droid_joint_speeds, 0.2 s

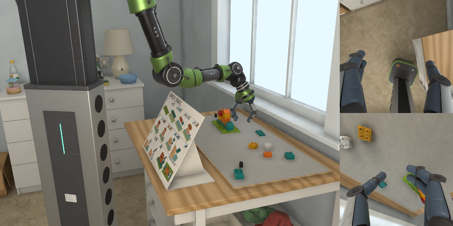R joints 45 12 79 -27 -68 -120, 411 -598 118, 8 8 -99, 15 99 9, 44, tips 0 -31 145, 12 30 147, -12 30 147. L joints 8 -2 122 37 -104 103, 475 221 281, 19 10 -98, 19 -98 -6, 126, tips 0 75 145, 12 -74 147, -12 -74 147. Torso joints 757. Base. Camera -1126 -646 634, 92 24 -30, 24 -97 -4

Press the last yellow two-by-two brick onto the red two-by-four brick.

[0.42, 0.09, -0.37, -0.20, -0.04, 0.41, 0.65, 0.000, 0.000, 0.000, 0.000, 0.000, 0.000, 0.000, 0.000, 0.000, 0.00, 0.00, 0.00, 0.00, 0.00, 0.00, 0.00, 0.000, 0.000, 0.000, 0.000, 0.000, 0.000, 0.000, 0.000, 0.000, 0.000, 0.000, 0.000, 0.00]
